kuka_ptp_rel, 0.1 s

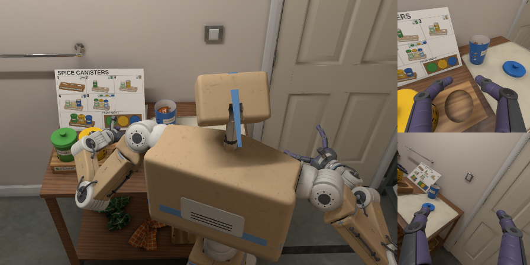R joints -19 48 8 141 -28 -3 119, 356 -179 374, 66 75 -7, 70 -57 43, 126, tips 0 -74 146, 0 74 147. L joints -34 25 56 113 -55 -12 135, 312 551 200, 85 4 -52, 4 -100 -1, 43, tips 0 30 146, 0 -29 147. Torso joints 599. Base. Camera -784 -208 1457, 67 25 -70, 37 -93 1

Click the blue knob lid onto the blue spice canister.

L: PTP_REL {A1 2.16, A2 0.25, A3 -3.61, A4 -0.07, A5 0.03, A6 -0.81, A7 -1.23}
L: GRIP(43.5)
